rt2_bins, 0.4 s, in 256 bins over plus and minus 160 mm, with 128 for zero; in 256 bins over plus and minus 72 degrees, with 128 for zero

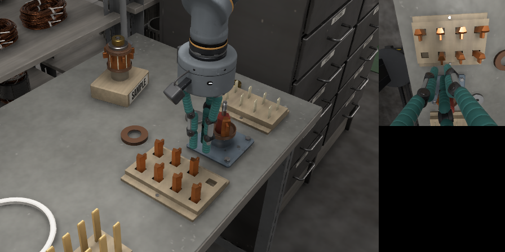R 561 207 82, -1 0 -100, 83 56 -1, 16. Camera 247 849 689, 37 -69 -62, -86 -50 4

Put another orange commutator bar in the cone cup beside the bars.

0 129 130 120 128 129 114 224
